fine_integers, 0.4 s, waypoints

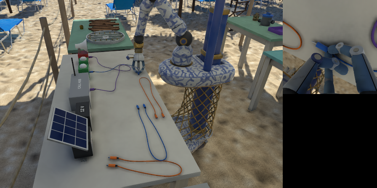R 346 -115 6, 8 30 -95, -21 -93 -31, 13, tips 0 28 103, 8 0 137, -8 0 138. Base. Camera 656 1270 735, -20 -82 -54, -97 23 1
34553,-11491,571,-28075,3169,-601,1336,0,2834,10285,760,-34,13654,-809,25,13772,0,0,0

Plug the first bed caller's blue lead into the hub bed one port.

36863,-10146,4302,-27895,4523,-814,1105,0,2826,10221,-616,-153,12831,531,-172,13018,16,-3,2
